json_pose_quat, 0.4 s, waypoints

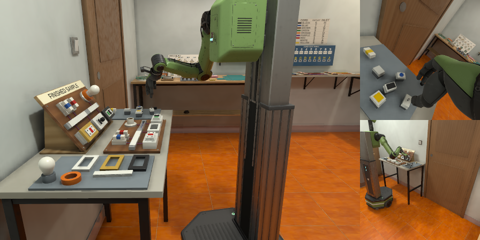R 356 -427 927, 7 -10 -99, 12 -99 11, 42, tips 15 19 124, 23 75 125, 7 76 125, -10 40 66. Base. Camera 461 1023 1200, -18 -94 -28, -98 19 -1
{"arm": {"position": [0.356, -0.427, 0.927], "rotation": [0.055, 0.996, 0.060, 0.032], "gripper": 0.042, "thumb": [0.015, 0.019, 0.124], "index": [0.023, 0.075, 0.125], "middle": [0.007, 0.076, 0.125], "ring": [-0.010, 0.040, 0.066]}, "base": [0.000, 0.000, 0.000]}

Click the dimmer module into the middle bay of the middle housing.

{"arm": {"position": [0.350, -0.429, 0.846], "rotation": [0.002, 1.000, 0.026, 0.000], "thumb": [0.015, 0.018, 0.124], "index": [0.023, 0.076, 0.125], "middle": [0.006, 0.075, 0.125]}}
